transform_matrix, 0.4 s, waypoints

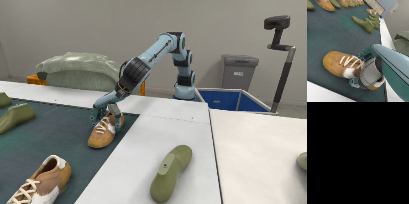R 667 760 15, 0 0 -100, 98 -21 0, 65, tips 18 13 148, 25 97 149, 5 95 149, -15 95 144, -33 94 129. Camera 464 1353 363, 3 -93 -37, -100 -4 2
matrix: 0.214 0.977 0.000 0.667 0.977 -0.214 0.003 0.760 0.003 0.000 -1.000 0.015; gripper: 0.065; thumb: 0.018 0.013 0.148; index: 0.025 0.097 0.149; middle: 0.005 0.095 0.149; ring: -0.015 0.095 0.144; little: -0.033 0.094 0.129

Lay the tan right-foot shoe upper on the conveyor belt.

matrix: 0.214 0.977 0.001 0.668 0.977 -0.214 0.003 0.760 0.003 0.000 -1.000 0.021; gripper: 0.068; thumb: 0.018 0.012 0.148; index: 0.025 0.099 0.149; middle: 0.004 0.096 0.149; ring: -0.015 0.095 0.145; little: -0.033 0.095 0.129
